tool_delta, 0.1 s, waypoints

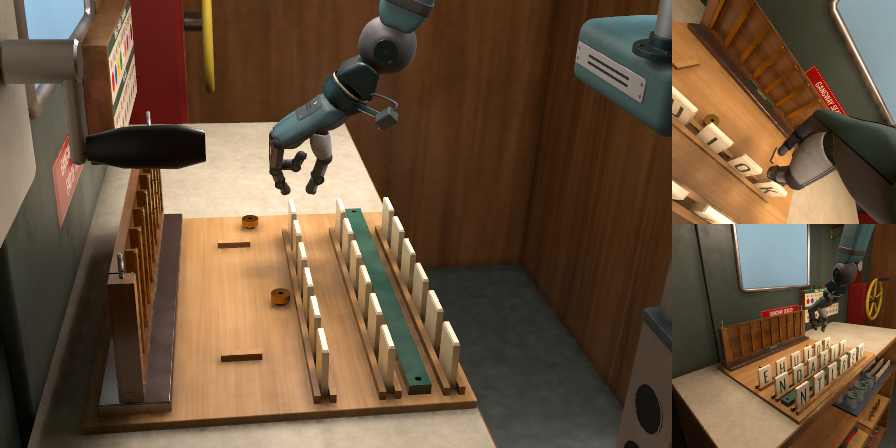R -40 457 1076, -2 98 17, -99 0 -11, 10, tips 15 29 124, 15 65 125, 6 44 74. Base. Camera 597, 1 43 90, 100 -3 0

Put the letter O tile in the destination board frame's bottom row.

R512503532500500500499t500500500i499500499m500500500 B500500500
